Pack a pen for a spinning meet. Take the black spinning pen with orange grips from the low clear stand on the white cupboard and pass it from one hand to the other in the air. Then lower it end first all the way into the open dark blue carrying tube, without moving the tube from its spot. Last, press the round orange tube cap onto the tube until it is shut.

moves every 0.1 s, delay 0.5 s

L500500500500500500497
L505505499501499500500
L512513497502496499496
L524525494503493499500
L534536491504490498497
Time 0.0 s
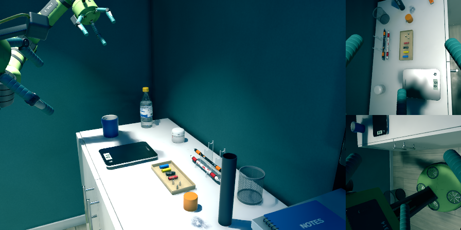C519 R440531370522568570577533445102e386540301 L438515512555564446430500429102e359528530

L542544489505487498500
L547549488506486497500
L549552487507485497500
L550553487507485498495
L550554487507485498500
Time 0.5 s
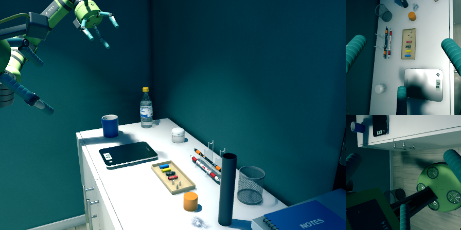C519 R440531370522568570577533445102e386540301 L443520511558565450433502425094e358529530

L550554487507484499497
L550554486507485499500
L550554486507485499500
L550554486507485500500
L550554486507485500495e558502499
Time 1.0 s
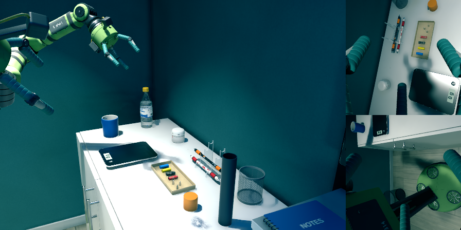C519 R440531370522568570577533445102e386540301 L461539507567567468449510415088e359530530

L550554486507485500500
L550554486507485500497
L550554488506484501500
L549555489506484501500
L546557492506484502500
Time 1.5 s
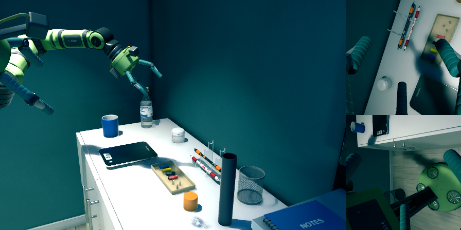C519 R440531370522568570577533445102e386540301 L481560502572569489467519408082e371524530

L543561495505485502496
L538563498505486502500
L534564501505487502500
L528561503504489502500
L522555505504491502500
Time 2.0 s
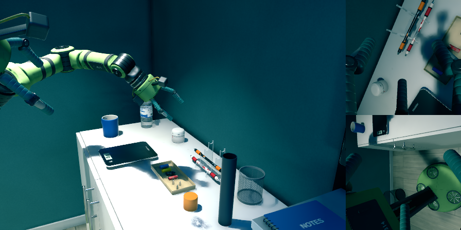C519 R440531370522568570577533445102e386540301 L500581496570570509485527405076e398539529

L516545506503493502500
L511535505
L507524504501497501500
hold
hold
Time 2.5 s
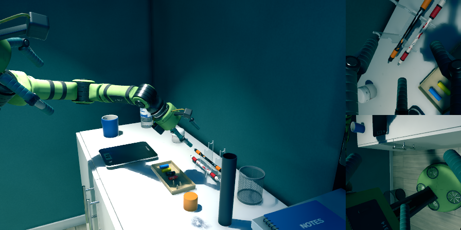C519 R440531370522568570577533445102e386540301 L514605496565572525500532405072e415567518

hold
hold
L501501501500500500460
L506507503500500500460
L512515506500500500461
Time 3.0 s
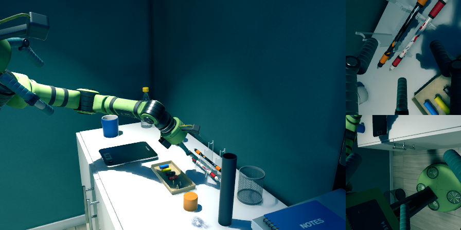C519 R440531370522568570577533445102e386540301 L518616498563572529504535406072e419575512

L519524509
L524529511
L524528512
L522524510
L517519508
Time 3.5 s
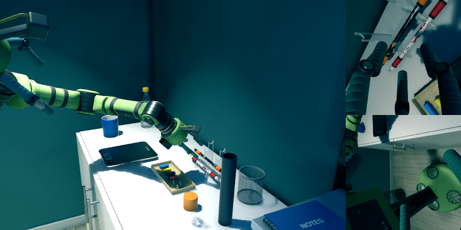C519 R440531370522568570577533445102e386540301 L519617498563572530504535406036e420575511

L513515506
L508510504
L505505503
hold
hold
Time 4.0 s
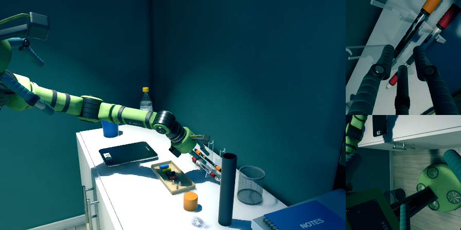C519 R440531370522568570577533445102e386540301 L528627502562572530504534406029e424580504

hold
L500500500500500499471
hold
hold
hold
